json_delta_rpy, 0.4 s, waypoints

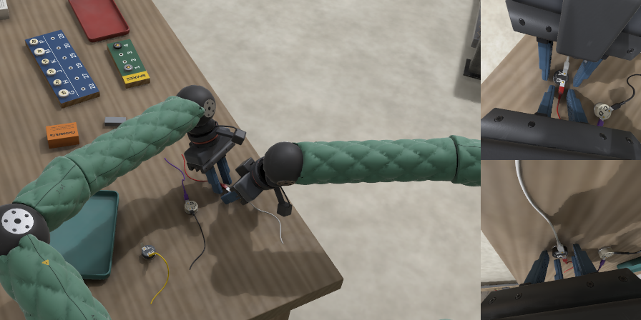R 776 -3 17, 43 32 -85, -59 81 0, 48. L 800 20 21, -33 -24 -91, -59 81 0, 24. Camera -223 392 1347, 61 -25 -75, -29 -95 7

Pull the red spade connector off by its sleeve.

{"right": {"position": {"x": -0.3, "y": 0.3, "z": 0.9}, "rotation": {"roll": 0.0, "pitch": -0.1, "yaw": 0.5}, "grip": 0.00}, "left": {"position": {"x": 0.1, "y": 0.7, "z": 0.2}, "rotation": {"roll": -0.1, "pitch": -0.1, "yaw": 0.5}}}
